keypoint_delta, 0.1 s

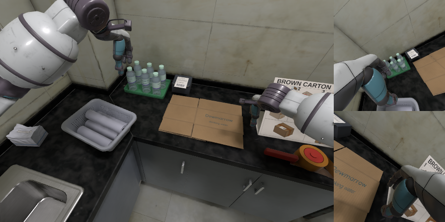R 430 596 538, 12 99 -3, 39 -2 92, 66, tips 22 14 153, 30 100 155, 6 101 154. L -167 326 571, -3 100 0, -12 0 -99, 65, tips 22 -15 153, 30 -101 155, 6 -101 154. Base. Head 6 46. Camera 702, 0 72 70, 100 0 0

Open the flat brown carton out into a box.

R505511498504499512495499491t500506500i500495500m500496500 L525550516497501507498500497t500497499i500502499m500503500
